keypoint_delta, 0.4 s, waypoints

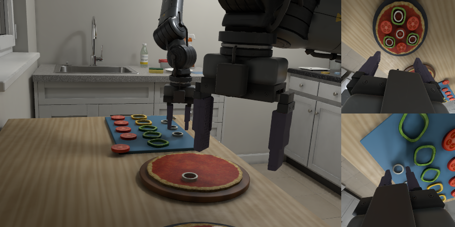R 35 275 1018, 0 100 0, -100 0 7, 41. L 94 146 431, 0 100 0, -83 0 56, 94. Base. Camera 1180, 1 23 97, 100 -4 0

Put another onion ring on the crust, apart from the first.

R500519499496500499505500499 L500500500500500500500499499 B500500500
